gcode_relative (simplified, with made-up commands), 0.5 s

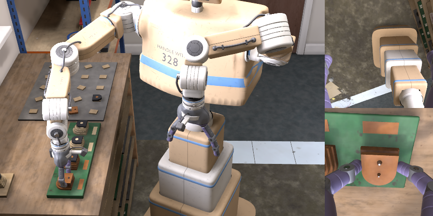R 486 -290 852, 1 -3 -100, 91 41 0, 43, tips 0 -30 146, 0 30 146. L 412 162 1123, 0 0 -100, 0 -100 0, 126, tips 0 75 146, 0 -74 147. Base. Camera 1316 557 2022, -69 -38 -61, -46 89 -3

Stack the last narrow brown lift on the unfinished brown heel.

T1 G91 G1 X-0.4 Y-0.1 Z-3.9 A0.0 B0.0 C0.0 S53.8
T1 M100 (thumb) 0.0 -10.7 1.6
T1 M100 (index) 0.0 12.0 1.3
